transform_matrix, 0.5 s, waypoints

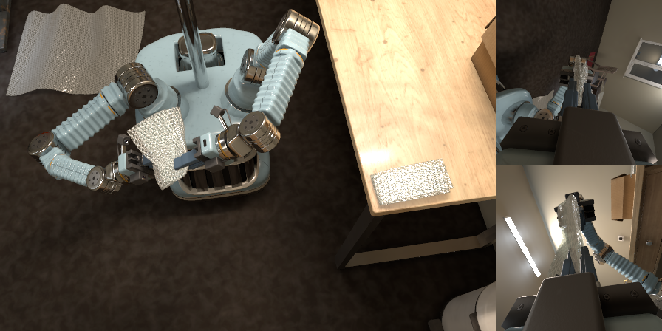R 432 -87 898, 1 86 51, 0 51 -86, 9. L 478 -48 922, 0 -87 -50, 0 -50 87, 10. Camera 950 89 1930, -40 2 -91, 14 99 -4
right matrix: 1.000 -0.002 0.006 0.432 -0.004 0.506 0.862 -0.087 -0.004 -0.862 0.506 0.898; gripper: 0.009
left matrix: 1.000 -0.004 0.000 0.478 -0.002 -0.499 -0.867 -0.048 0.003 0.867 -0.499 0.922; gripper: 0.010

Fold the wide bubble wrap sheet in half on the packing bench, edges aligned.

right matrix: 1.000 -0.002 0.005 0.432 -0.004 0.508 0.862 -0.087 -0.005 -0.862 0.508 0.898; gripper: 0.005
left matrix: 1.000 0.001 -0.003 0.478 -0.002 -0.501 -0.865 -0.047 -0.002 0.865 -0.501 0.922; gripper: 0.034
